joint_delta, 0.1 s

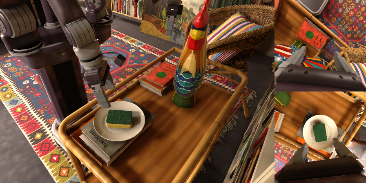R joints -6 13 29 108 22 19 129, 436 -120 872, 19 15 -97, 60 -80 -1, 85. L joints 32 5 34 96 1 46 -7, 364 377 931, 0 -1 -100, -43 90 -1, 94. Torso joints 631. Camera 805 -414 1284, -48 59 -65, 77 64 1

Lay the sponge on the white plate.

done
